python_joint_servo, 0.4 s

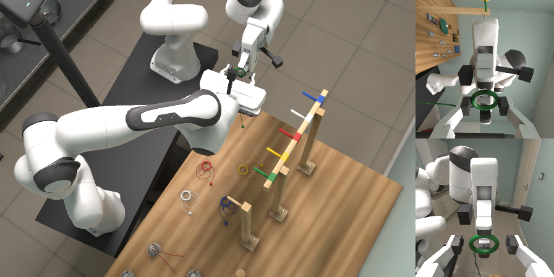R joints 47 -10 -2 125 113 50 -122, 422 138 1257, 0 100 0, 100 0 -4, 61. L joints 67 -56 -47 150 63 46 -195, 421 150 1256, 0 -100 0, 3 0 100, 38. Camera 710 -537 2485, -22 33 -92, 91 40 -7
right.servo_j([0.827, -0.169, -0.036, 2.187, 1.977, 0.874, -2.135])
right.gripper.move(0.061)
left.servo_j([1.163, -0.975, -0.821, 2.620, 1.102, 0.811, -3.396])
left.gripper.move(0.038)

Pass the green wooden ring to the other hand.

right.servo_j([0.827, -0.170, -0.035, 2.188, 1.983, 0.867, -2.138])
right.gripper.move(0.021)
left.gripper.move(0.028)
